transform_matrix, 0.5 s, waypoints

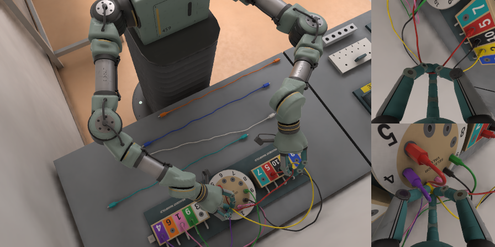R 747 -139 901, 55 49 -68, 52 43 73, 7, tips 0 -15 147, 8 5 143, -10 4 143. L 743 67 1031, 71 -14 -69, -67 14 -72, 0, tips 0 5 147, 5 -3 146, -5 -3 147. Base. Camera 716 -299 1868, -30 17 -94, 48 88 0
right matrix: -0.654 0.522 0.547 0.747 0.756 0.433 0.491 -0.139 0.019 0.735 -0.678 0.901; gripper: 0.007; thumb: 0.000 -0.015 0.147; index: 0.008 0.005 0.143; middle: -0.010 0.004 0.143
left matrix: -0.199 -0.674 0.712 0.743 -0.980 0.144 -0.138 0.067 -0.009 -0.725 -0.689 1.031; gripper: 0.000; thumb: 0.000 0.005 0.147; index: 0.005 -0.003 0.146; middle: -0.005 -0.003 0.147
base: 0.000 0.000 0.000

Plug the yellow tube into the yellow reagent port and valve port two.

right matrix: -0.654 0.522 0.548 0.746 0.756 0.433 0.490 -0.139 0.018 0.735 -0.678 0.901; gripper: 0.000; thumb: 0.000 -0.014 0.146; index: -0.002 0.003 0.138; middle: 0.001 0.003 0.138
left matrix: -0.199 -0.674 0.712 0.738 -0.980 0.145 -0.137 0.083 -0.011 -0.725 -0.689 1.032; gripper: 0.053; thumb: 0.000 -0.029 0.119; index: -0.031 0.018 0.106; middle: 0.034 0.019 0.103
